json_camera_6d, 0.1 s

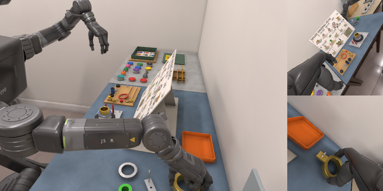R 124 258 579, -4 87 50, 100 8 -6, 71, tips 15 6 125, 25 91 126, 6 91 125, -10 40 59, -21 39 54. L -236 -238 1022, -3 87 50, -82 -31 48, 63, tips 15 -8 124, 24 -85 125, 6 -85 125, -10 -41 66, -22 -40 59. Base. Camera 533, 3 -87 -50
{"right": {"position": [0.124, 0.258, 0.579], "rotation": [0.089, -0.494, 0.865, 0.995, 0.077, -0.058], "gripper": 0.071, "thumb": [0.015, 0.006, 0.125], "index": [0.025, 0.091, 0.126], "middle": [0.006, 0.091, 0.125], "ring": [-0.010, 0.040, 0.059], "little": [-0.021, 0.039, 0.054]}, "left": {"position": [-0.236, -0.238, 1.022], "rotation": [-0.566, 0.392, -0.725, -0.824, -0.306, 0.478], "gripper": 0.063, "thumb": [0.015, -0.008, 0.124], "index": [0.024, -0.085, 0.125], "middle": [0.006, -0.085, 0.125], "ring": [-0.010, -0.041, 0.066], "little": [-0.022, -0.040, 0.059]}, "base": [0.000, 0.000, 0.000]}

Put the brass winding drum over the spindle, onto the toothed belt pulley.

{"right": {"position": [0.124, 0.258, 0.579], "rotation": [0.089, -0.494, 0.865, 0.995, 0.076, -0.059], "gripper": 0.056, "thumb": [0.020, 0.063, 0.107], "index": [0.022, 0.060, 0.123], "middle": [0.006, 0.060, 0.118], "ring": [-0.010, 0.041, 0.057], "little": [-0.021, 0.040, 0.052]}, "left": {"position": [-0.236, -0.238, 1.022], "rotation": [-0.566, 0.392, -0.725, -0.824, -0.305, 0.478], "gripper": 0.063, "thumb": [0.015, -0.008, 0.124], "index": [0.024, -0.085, 0.125], "middle": [0.006, -0.085, 0.125], "ring": [-0.010, -0.041, 0.066], "little": [-0.021, -0.040, 0.058]}, "base": [0.000, 0.000, 0.000]}
